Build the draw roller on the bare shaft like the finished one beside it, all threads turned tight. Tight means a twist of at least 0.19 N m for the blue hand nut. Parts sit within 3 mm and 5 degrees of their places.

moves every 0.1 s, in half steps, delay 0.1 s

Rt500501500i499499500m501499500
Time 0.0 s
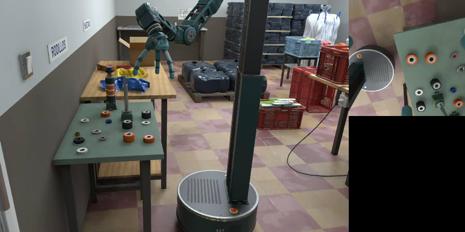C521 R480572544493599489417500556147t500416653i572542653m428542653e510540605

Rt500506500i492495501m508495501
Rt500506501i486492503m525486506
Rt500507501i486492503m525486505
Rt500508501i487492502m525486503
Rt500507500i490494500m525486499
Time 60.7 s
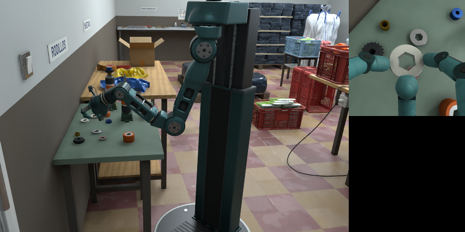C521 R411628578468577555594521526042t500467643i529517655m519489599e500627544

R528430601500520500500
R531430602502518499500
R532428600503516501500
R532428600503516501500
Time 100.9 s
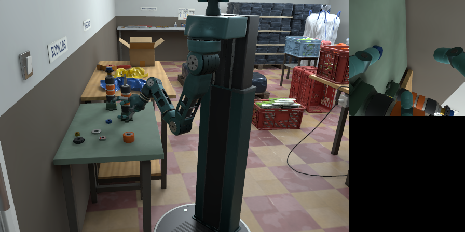C521 R422639617409537518469409528081t500450653i542525653m458525652e505637569

R451524493546442471500
R452520490543442469500
R455516487542440467500
R459512481539440464500
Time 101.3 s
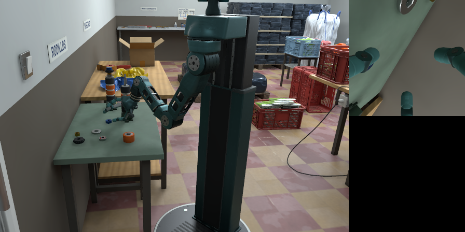C521 R411645614417555494448418478082t500451653i543525653m457525652e493630575

R464510476538442462500
R467508473537442460500
R470506470535442459500
R474504465534442457500
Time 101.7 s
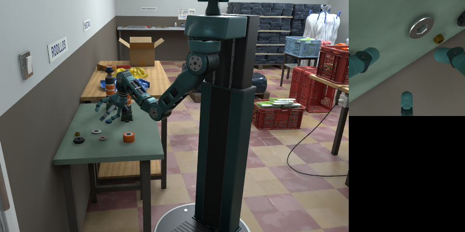C521 R405647609439577481446442440082t500451653i543525653m457525652e478621575

R478504464534442457500
R480502463535440459500
R482502464535440461500
R485500470531448465500
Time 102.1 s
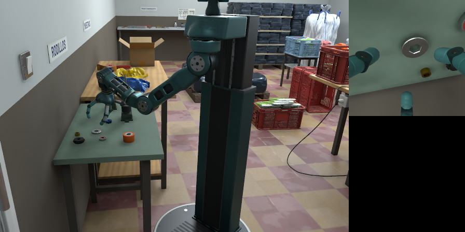C521 R401649601479597486472480406082t500451653i543525653m457525652e466612568

R488498477526456469500
R493498483522466475500
R494498487515476485500
R497500493508488492500
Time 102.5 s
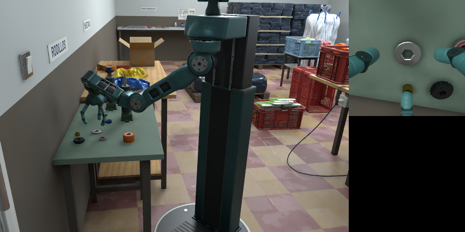C521 R400648597498600498495498400082t500451653i543525653m457525652e461609562

R499500498
hold
hold
R500516500t500505500i496497500m504498500
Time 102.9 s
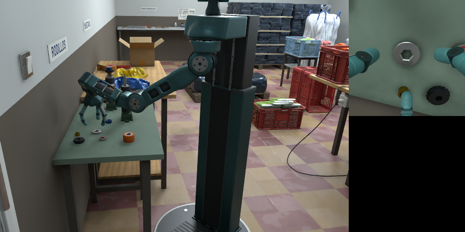C521 R400648597500600500498500400082t500451653i543525653m457525652e460609561

R500534500
R502546499t500505500m504498500
R500548500t500505500i496498500m504498500
R500542500t500503500i496498500m504498500
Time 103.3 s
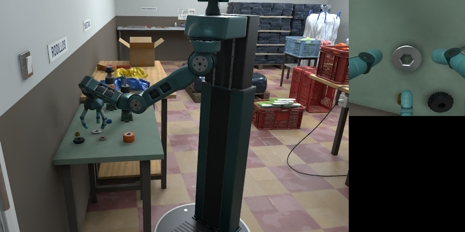C521 R400656597500600500498500400073t500456653i539522653m461523652e462611561

R500530500t500508498i490494498m510494498
R500516500t500501500i499499500m501499500
hold
hold
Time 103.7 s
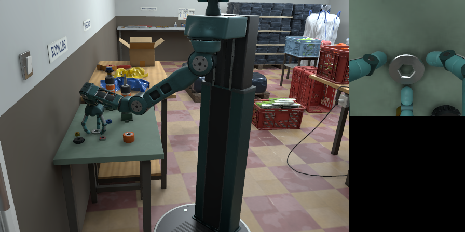C521 R400661597500600500498500400060t500461652i533519652m467519652e462611561

Rt500505500i497498501m503498501
Rt500505500
Rt500505500
Rt500505500i495497500m505497500
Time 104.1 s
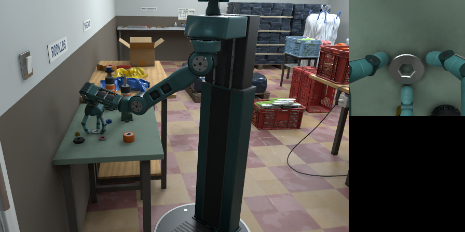C521 R400661597500600500498500400055t500465652i532518653m468518653e462611561

Rt500505500i495497500m505497500
Rt500505500i495497500m505497500
Rt500501500i495497500m505497500
Rt500499500i495497500m505497500
Rt500502499i497498499m503498499
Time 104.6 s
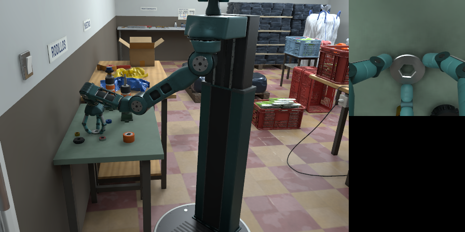C521 R400661597500600500498500400047t500468653i528516653m472516653e462611561

Rt500507498i493496497m507496497
Rt500510497i489494495m511494495
Rt500510497i488493495m512493495
R502494499i489494496
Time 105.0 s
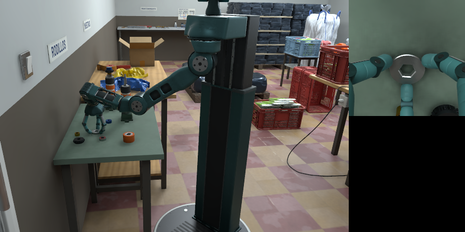C521 R400661597500600500498500400044t500470652i527516652m474515652e462611561

R502478499m511494496
R501456502
R503434507500498500500
R511422521
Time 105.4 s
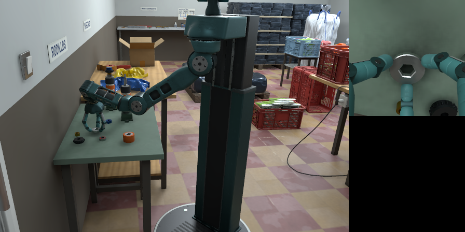C521 R400653597500600500498500400044t500470652i527515652m474515652e462610562

R520416542500498500500
R525416554499496498500
R527412558499494498500
R526412556497494499500
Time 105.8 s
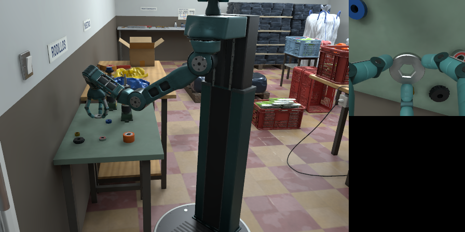C521 R405634608501600500501500400044t500470652i527515652m474515652e460605569

R528412555497496499500
R532414554499496498500
R534416553500496500500
R534416553503494501500
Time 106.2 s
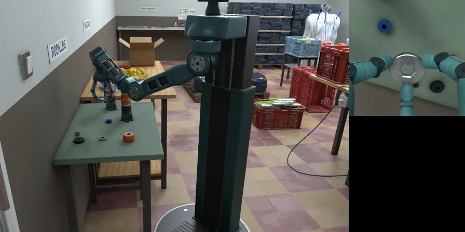C521 R411618618501600499504499400044t500470652i527515652m474515652e459596578

R534414553503492501500
R532412549504488500500
R531410548504486500500
R535422550504484500500
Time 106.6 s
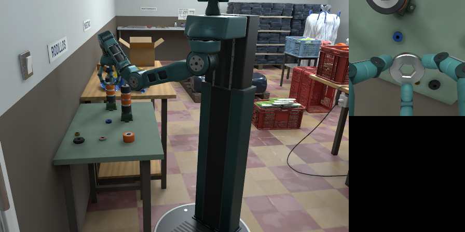C521 R417599630500600501512501401044t500470652i527515652m474515652e460586587

R541440554500484500500
R544464551498488501500i489495496m511495496
R537490541496492502500i489495496m511495496
R524504525i489495496m511495496
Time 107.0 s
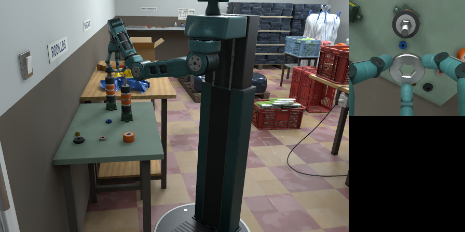C521 R426588641500600501522501402044t500470652i527515652m474515652e464580596

R510504509i489495496m511495496
Ri488495496m511495496
R499498498499500498500i488495496m511495496
Ri488495496m512495496
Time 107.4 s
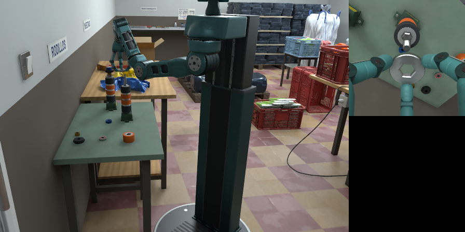C521 R428589643500600500523500403044t500470652i527515652m474515652e465580597

Ri488495496m512495496
Ri488495496m512495496
R506502504501502502500i488496496m512495496
R517506514503504501500i488496496m512496496
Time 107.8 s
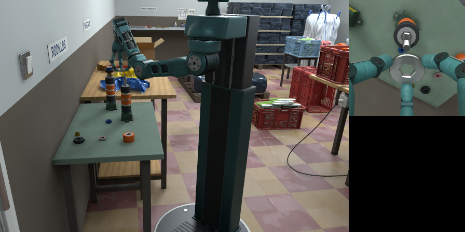C521 R428589643500600500523500403044t500470652i527515652m474515652e466581597

R521510519i488496496m512496496
R516516517i488496497m512496497
R508524509501502502500i488496497m512496497
R503532503i488496496m512496496
